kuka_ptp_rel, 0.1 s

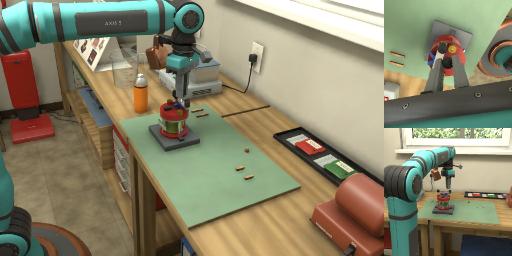R joints 26 -3 92 0 91 -130, 566 -248 189, 0 -1 -100, -97 -24 0, 17. Camera -95 -883 621, 64 57 -52, 69 -72 6

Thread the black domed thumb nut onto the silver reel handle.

PTP_REL {A1 -0.28, A2 -0.01, A3 0.68, A4 0.01, A5 -0.72, A6 -0.19}
GRIP(0.5)
